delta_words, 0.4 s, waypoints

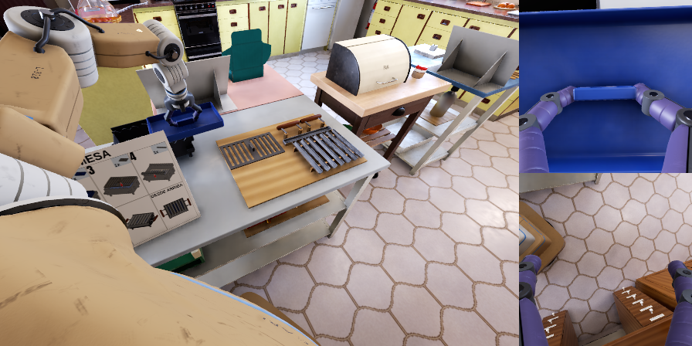R 441 177 -101, 14 90 41, 97 -21 12, 126, tips 0 -74 146, 0 74 147. L -278 432 635, -18 92 36, 89 0 46, 53, tips 0 35 146, 0 -35 146. Base. Head 34 49. Camera 611, 0 75 66, 100 0 0

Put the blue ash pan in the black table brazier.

R right 0 tipaway 0 L left 158 down 17 near 1 ccw 1 close 15t500470490i500544483 B500500500
